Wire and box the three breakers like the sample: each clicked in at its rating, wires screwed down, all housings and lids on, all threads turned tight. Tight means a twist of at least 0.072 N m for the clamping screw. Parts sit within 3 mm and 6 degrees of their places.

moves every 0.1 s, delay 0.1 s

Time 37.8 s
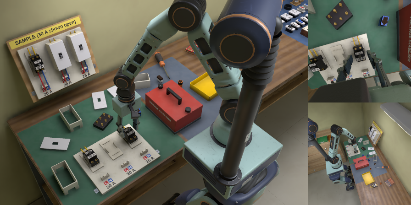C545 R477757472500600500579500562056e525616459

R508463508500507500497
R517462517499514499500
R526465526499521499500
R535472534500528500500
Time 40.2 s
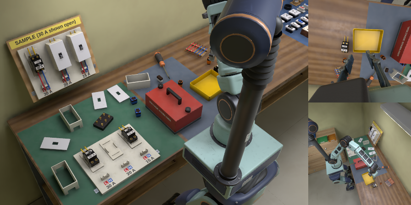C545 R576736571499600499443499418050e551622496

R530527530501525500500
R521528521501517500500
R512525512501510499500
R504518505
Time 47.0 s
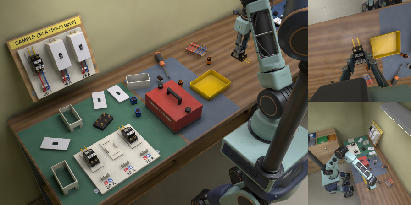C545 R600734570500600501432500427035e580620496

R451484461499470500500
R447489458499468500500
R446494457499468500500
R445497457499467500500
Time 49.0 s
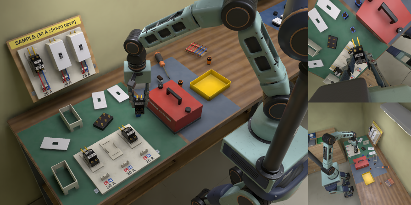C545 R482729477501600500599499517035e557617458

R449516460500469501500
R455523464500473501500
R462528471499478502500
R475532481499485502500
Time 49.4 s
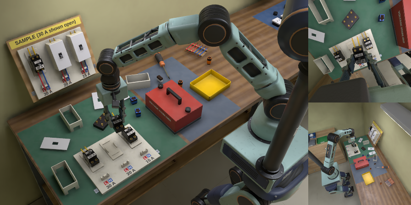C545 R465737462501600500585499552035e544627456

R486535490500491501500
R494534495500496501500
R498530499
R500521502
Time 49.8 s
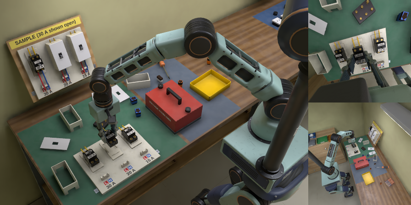C545 R459753458500600500578500562035e534638456

R500513501
hold
R501501500
hold
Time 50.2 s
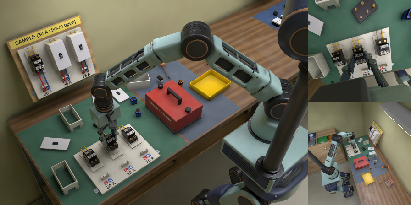C545 R459757458500600500579500562035e533639456

hold
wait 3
R500503500
R500506500
R500509500
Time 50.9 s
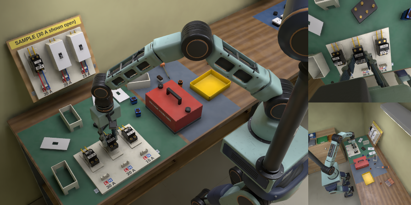C545 R459757458500600500579500562035e533640456

R501511500
R500512500
R500510500
R500508500
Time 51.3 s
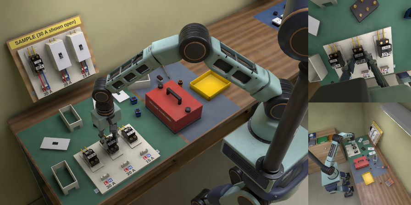C545 R459762458500600500579500562035e532642456

R500508500
R500511500
R500515500
R500517500
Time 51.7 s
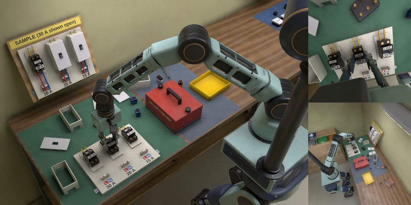C545 R459763458499600500579500562035e531643456

R500518500
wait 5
R500516500
R500513500
R500508500
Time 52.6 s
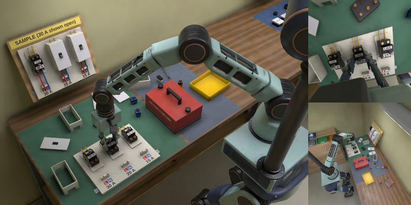C545 R459763458499600500579501562035e531643456

R500503500
R500501500
R500499500
R500498500
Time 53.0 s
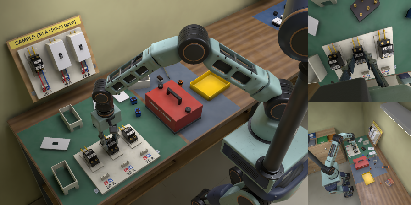C545 R459763458500600500579500562035e531642456

hold
hold
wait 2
R500499500
R500498500
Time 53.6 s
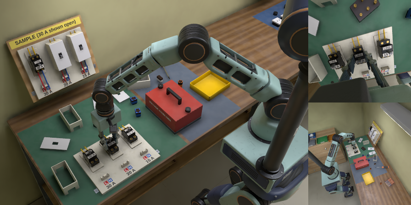C545 R459762458500600500579500562035e531642456

R500501500
R500505500
R500508500
R500509500
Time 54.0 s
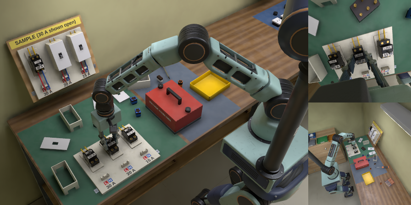C545 R459763458500600500579500562035e531642456

R500513500
R500516500
R500519500
R500520500
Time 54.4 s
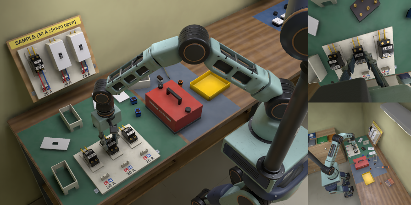C545 R459763458499600500579501562035e531643456

R500521500
hold
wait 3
R500517500
R500514500
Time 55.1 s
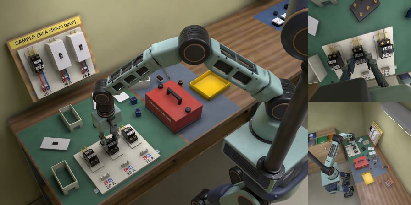C545 R459763458499600500579500562035e531643456

R500509500
R500504500
R500501500
R500498500
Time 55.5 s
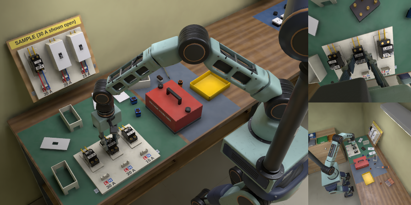C545 R459763458499600500579500562035e531642456

hold
hold
hold
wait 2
R500498500500500500521
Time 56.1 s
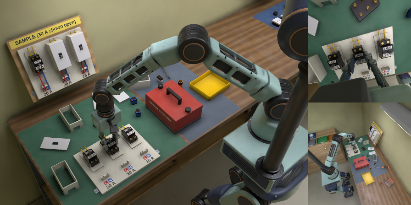C545 R459763458500600500579500562035e531642456

hold
hold
hold
hold
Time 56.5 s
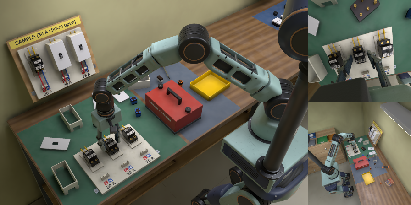C545 R459762458499600500579500562056e532642456

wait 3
R500497500
R500493500
R500485500
R500476501500500500496
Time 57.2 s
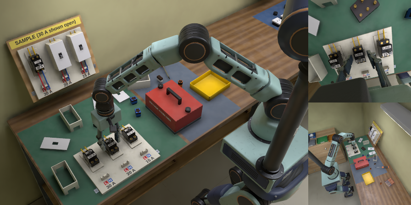C545 R459760458500600500579500562056e533640456

R503467504
R506462509499502500483
R513462518499504501500
R520465528499506502474
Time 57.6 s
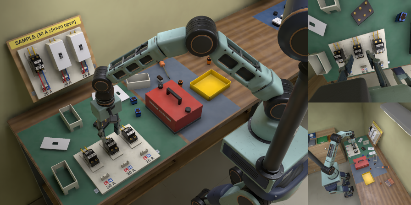C545 R460748460499600500579501561046e537634457

R527471538498508502500
R531478545498510502481
R535485550498511503500
R537489552498511503500
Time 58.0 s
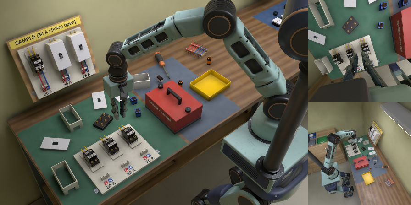C545 R471735475495600498586505551013e550623462

R538494553498511503500
R538497554498512503500
R539499555498512503500
R539499556499512503500
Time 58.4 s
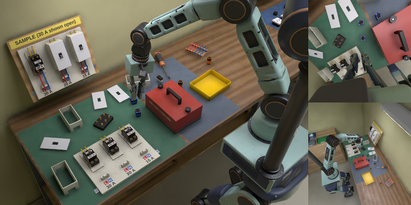C545 R487732498489599496593512536013e563616470

R539499556499512503500
R539498555499512504500
R538498555500512504500
R539499555500512504500
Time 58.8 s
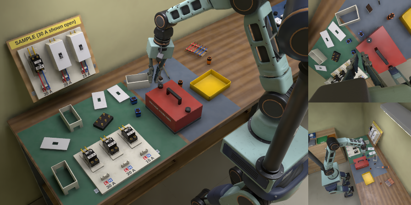C545 R504731522482598496597518518013e572614477

R539500555500512504500
R539500556500512504500
R539499555500512503500
R539498556501512504500
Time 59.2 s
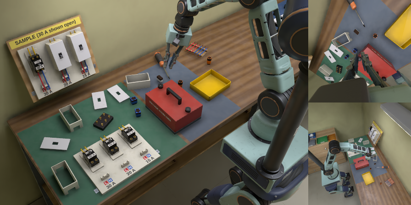C545 R521731546476597499597524500013e579615486

R538499555501512504500
R539499556501512504500
R538499555501512504500
R538499555502512504500
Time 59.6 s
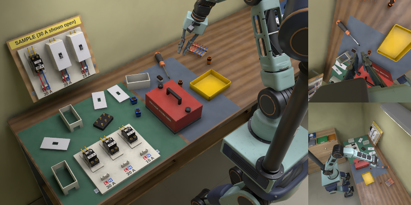C545 R540730574470595505593531481013e586621499

R538501555502512504500
R539503556502512504500
R538509554502512504500
R536515552503511503500
